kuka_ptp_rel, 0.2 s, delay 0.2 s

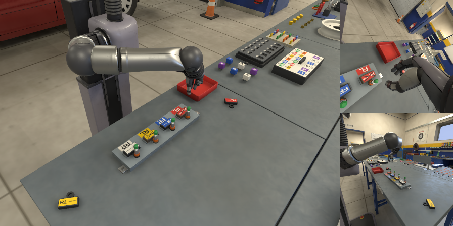R joints 116 32 73 90 144 69 118, 450 22 1013, -1 -1 -100, -33 94 0, 25, tips 13 18 104, 19 55 105, 5 57 104, -8 34 55. Torso joints 715. Base. Camera 852 -548 1524, -49 55 -68, 72 69 4

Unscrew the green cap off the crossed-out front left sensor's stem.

PTP_REL {A1 2.43, A2 0.69, A3 -4.24, A4 4.49, A5 -3.71, A6 -7.55, A7 8.95}
GRIP(25.4)
SET_thumb({thumb_x -1.7, thumb_y -16.4, thumb_z 5.0})
SET_index({index_x 1.8, index_y 9.0, index_z 2.4})
SET_middle({middle_x 0.0, middle_y 9.4, middle_z 3.1})
